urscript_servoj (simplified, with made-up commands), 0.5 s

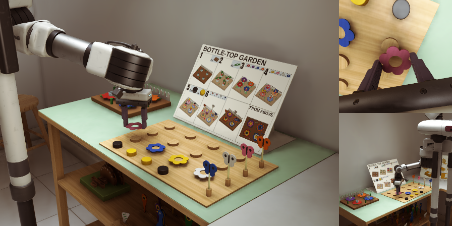R joints 83 81 -109 128 -109 82 27, 580 -114 57, 0 -1 -100, -34 94 -1, 55. Torso joints 683. Base. Camera -360 -993 601, 73 57 -37, 61 -79 0
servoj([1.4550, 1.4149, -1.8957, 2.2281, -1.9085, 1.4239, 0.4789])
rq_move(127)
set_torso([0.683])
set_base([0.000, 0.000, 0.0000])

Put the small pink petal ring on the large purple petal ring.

servoj([1.0383, 1.3650, -1.7540, 1.9704, -1.8432, 1.4948, 0.6247])
rq_move(148)
set_torso([0.682])
